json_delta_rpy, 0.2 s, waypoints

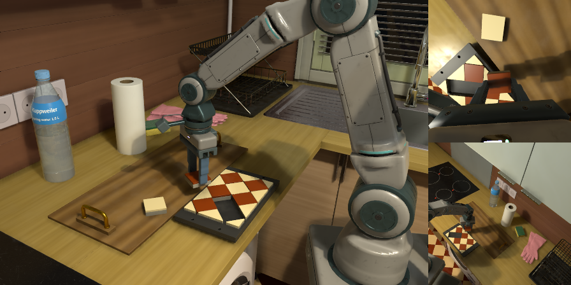R 453 -158 75, 0 0 -100, 58 -81 1, 49. Base. Camera 320 667 559, 10 -90 -43, -99 -12 2

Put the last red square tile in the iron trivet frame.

{"arm": {"position": {"x": -40.6, "y": 37.9, "z": -2.3}, "rotation": {"roll": 0.4, "pitch": 0.4, "yaw": -4.0}, "grip": 0.35}, "base": {"forward": 0.2, "left": 0.0, "turn_left": 0.0}}
